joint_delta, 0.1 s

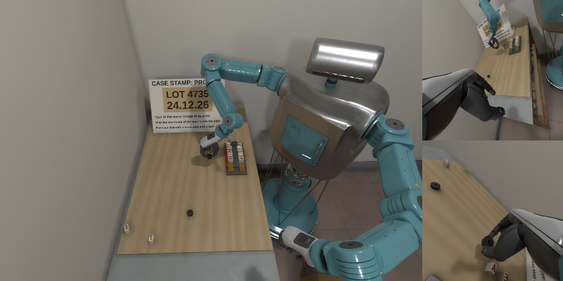R joints 116 48 -125 128 -128 85 -56, 465 -259 112, 0 0 -100, 79 -61 0, 13, tips 15 26 124, 15 63 126, 7 45 63. L joints 97 36 -64 53 108 -96 -65, 586 258 261, -2 2 -100, -6 100 2, 21, tips 15 -22 125, 15 -72 126, 7 -43 74. Torso joints 276. Base. Camera 886 290 925, -43 -54 -72, -77 63 -1

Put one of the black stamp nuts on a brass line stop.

R500499500499501500499487t501510498i501490497m500500500 L500500500499500500500499t500500500i500500500m500500500 B509518438
